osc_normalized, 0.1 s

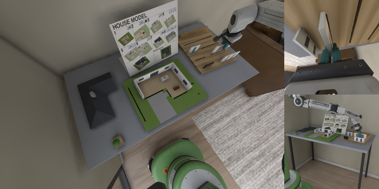R 709 -611 853, -4 -44 -90, 100 -9 0, 11. Base. Head -29 69. Camera 492 168 1348, 32 -17 -93, -48 -88 0

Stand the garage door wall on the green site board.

[-0.010, 0.115, 0.062, 0.000, 0.000, 0.000, 0.99, 0.000, 0.000, 0.000, 0.000, 0.000]
